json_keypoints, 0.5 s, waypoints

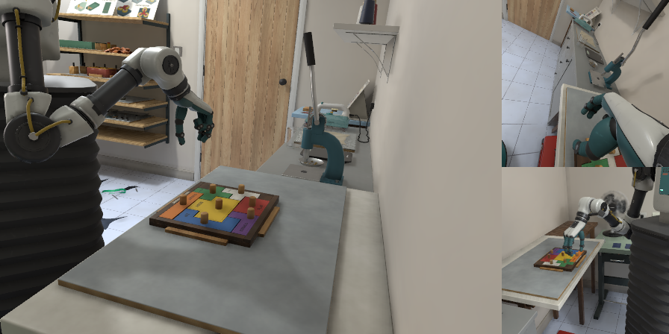R 362 -232 979, 1 5 -100, 96 27 2, 50, tips 15 15 124, 24 80 126, 6 79 125, -9 40 65, -21 39 59. Base. Camera 11 -1118 1204, 50 81 -30, 86 -50 8
{"arm": {"points": [360.7, -237.9, 1099.4, 328.6, -241.8, 978.6, 395.9, -223.0, 980.4], "thumb": [14.7, 14.6, 124.2], "index": [23.7, 79.6, 125.6], "middle": [5.8, 79.4, 125.3], "ring": [-9.4, 40.2, 65.4], "little": [-21.2, 39.0, 59.4]}, "base": [0.0, 0.0, 0.000]}

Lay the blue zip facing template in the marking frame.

{"done": true}
